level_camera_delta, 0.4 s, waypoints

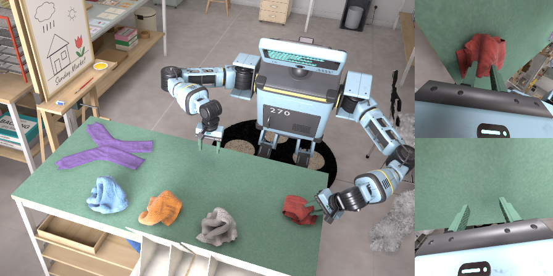R 47 1088 1279, 1 100 1, -97 1 23, 67. L 453 1165 1020, -49 77 42, -57 -64 51, 29. Base. Camera 2019, 2 63 78, 100 -4 0

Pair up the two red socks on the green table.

R500500500 L544463480494502493509
